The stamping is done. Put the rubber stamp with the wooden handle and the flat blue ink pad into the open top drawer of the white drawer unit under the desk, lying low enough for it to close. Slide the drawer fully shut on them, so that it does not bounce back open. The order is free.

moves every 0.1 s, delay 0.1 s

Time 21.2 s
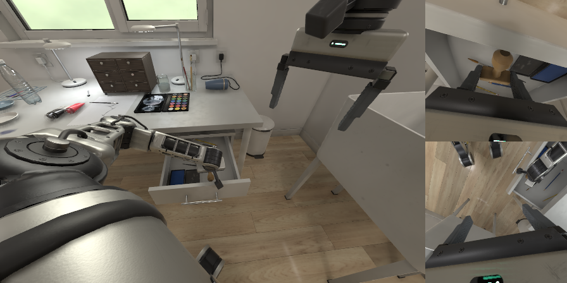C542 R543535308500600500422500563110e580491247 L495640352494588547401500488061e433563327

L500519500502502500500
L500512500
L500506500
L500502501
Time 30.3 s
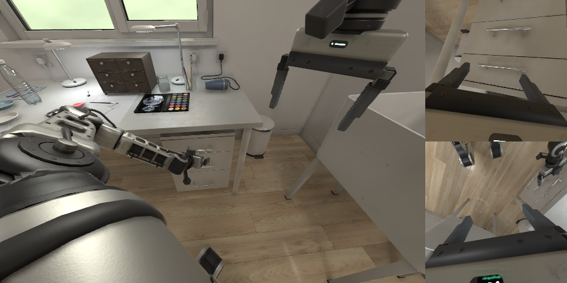C542 R543535308500600500422500563110e580491247 L480634370522564573404500529110e414551322

hold
hold
hold
hold
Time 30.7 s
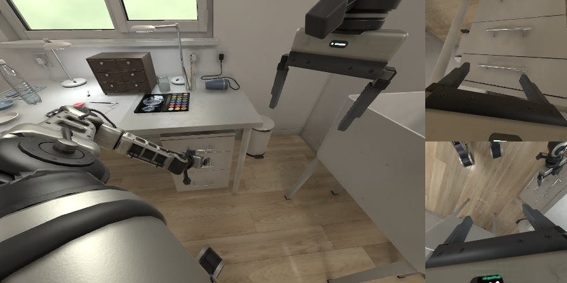C542 R543535308500600500422500563110e580491247 L480634370522564573404500529110e414551322

done
